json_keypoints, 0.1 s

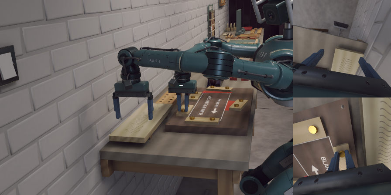R 440 97 58, 2 -1 -100, 100 -1 2, 19. L 545 407 126, 0 -1 -100, 100 0 0, 110. Base. Camera 114 1540 523, 31 -91 -27, -95 -30 -6
{"right": {"points": [437.4, 98.8, 178.1, 420.5, 97.5, 57.8, 459.1, 97.1, 58.5]}, "left": {"points": [545.7, 407.8, 246.3, 610.4, 406.6, 126.1, 480.4, 406.5, 126.5]}, "base": [0.0, 0.0, 0.000]}

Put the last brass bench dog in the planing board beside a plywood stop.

{"right": {"points": [437.4, 99.0, 176.1, 414.6, 97.6, 55.7, 465.0, 97.1, 56.7]}, "left": {"points": [546.0, 408.0, 246.1, 590.7, 406.7, 126.0, 500.7, 406.7, 126.3]}, "base": [0.0, -0.1, 0.000]}
